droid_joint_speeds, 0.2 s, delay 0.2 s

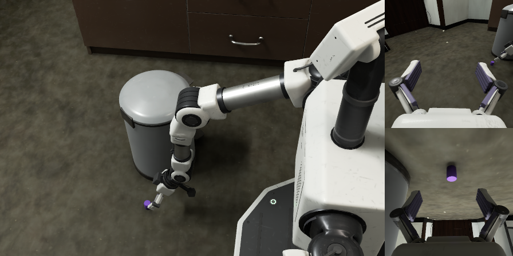R joints 73 -2 69 4 28 -2, 588 -232 82, 53 -1 -85, 1 100 0, 96. L joints 89 29 101 111 -91 -19, 535 273 352, 75 -65 -7, -66 -74 -15, 96. Torso joints 206. Camera 230 692 1660, 13 -61 -78, -99 -15 -5

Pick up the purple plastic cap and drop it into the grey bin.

[-0.44, 0.00, -0.90, 0.19, -0.46, -0.21, 0.43, 0.00, 0.00, 0.00, 0.00, 0.00, 0.00, 0.00, 0.000]
